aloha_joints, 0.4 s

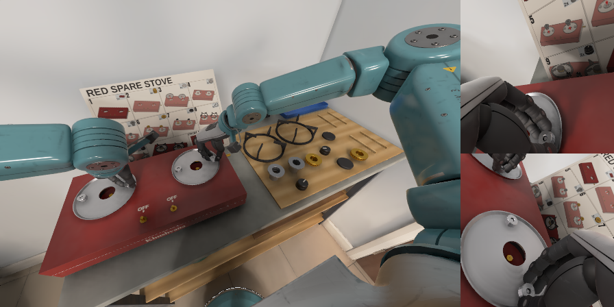R joints 123 42 -117 116 74 -42 38, 513 -108 916, 2 -3 -100, 72 70 -1, 13, tips 15 29 124, 24 59 125, 6 57 126. L joints 118 26 -110 114 69 -96 132, 513 142 916, 3 -3 -100, -72 -69 0, 15, tips 15 -29 124, 24 -58 125, 6 -59 125. Torso joints 222. Base. Head -23 46. Camera 178 -31 1276, 64 -27 -72, -39 -92 0
[2.055, 0.461, -1.912, 1.994, 1.201, -1.667, 2.305, 0.15, 0.015, -0.029, 0.124, 0.024, -0.058, 0.125, 0.006, -0.059, 0.125, 2.146, 0.735, -2.046, 2.028, 1.294, -0.725, 0.669, 0.14, 0.015, 0.029, 0.124, 0.024, 0.059, 0.125, 0.006, 0.057, 0.126, 0.222, 0.000, 0.000, 0.000, -0.398, 0.799]

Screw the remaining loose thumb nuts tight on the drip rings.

[2.055, 0.499, -1.927, 2.043, 1.137, -1.608, 2.218, 0.00, 0.017, -0.049, 0.118, 0.022, -0.048, 0.122, 0.006, -0.049, 0.121, 2.133, 0.725, -2.034, 2.063, 1.165, -0.801, 0.888, 0.00, 0.018, 0.053, 0.116, 0.021, 0.044, 0.121, 0.005, 0.046, 0.120, 0.221, 0.000, 0.000, 0.000, -0.396, 0.800]
